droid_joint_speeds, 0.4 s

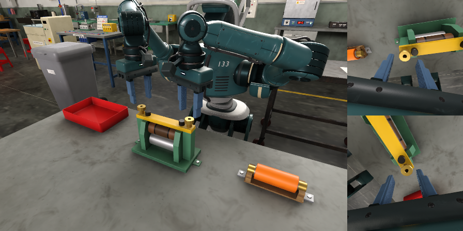R joints 143 13 -130 78 -35 85 150, 471 -85 1035, -1 0 -100, 96 -29 -1, 46. L joints 117 22 -88 78 -67 106 -141, 473 86 1035, -1 -1 -100, -36 -93 1, 46. Torso joints 245. Base. Camera 912 302 1294, -74 -45 -50, -51 86 -2

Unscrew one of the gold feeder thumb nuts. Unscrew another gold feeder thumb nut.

[-0.07, 0.02, -0.04, 0.13, -0.07, -0.19, 0.05, 1.00, -0.10, 0.06, -0.04, 0.17, -0.09, -0.13, 0.08, 1.00, 0.001, 0.000, 0.000, 0.000]
